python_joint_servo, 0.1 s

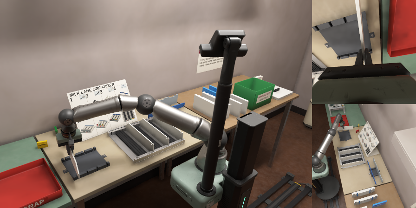R joints -41 62 40 47 -45 77 -100, 470 574 106, 17 -2 -98, 15 99 0, 5. Torso joints 511. Base. Camera -598 903 917, 70 -56 -45, -61 -79 5
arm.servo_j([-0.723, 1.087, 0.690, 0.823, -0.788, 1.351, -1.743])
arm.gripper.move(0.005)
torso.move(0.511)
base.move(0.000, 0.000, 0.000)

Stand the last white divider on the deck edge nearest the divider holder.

arm.servo_j([-0.686, 1.003, 0.653, 0.914, -0.730, 1.378, -1.490])
arm.gripper.move(0.000)
